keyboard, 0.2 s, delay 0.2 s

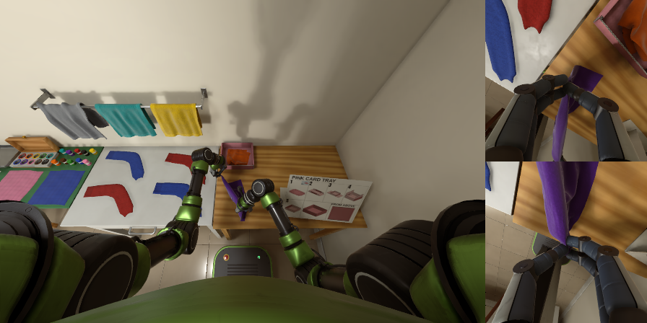R 8 847 247, -7 100 5, 87 4 49, 0, tips 0 -5 141, 12 7 145, -12 6 144. L -138 846 457, -4 100 -3, 82 5 57, 0, tips 0 4 141, 12 -6 144, -12 -6 144. Base. Head 0 57. Camera 1020, 0 84 54, 100 0 0

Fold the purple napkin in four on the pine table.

R> a7 f6 s5 L> a9 f5 s6
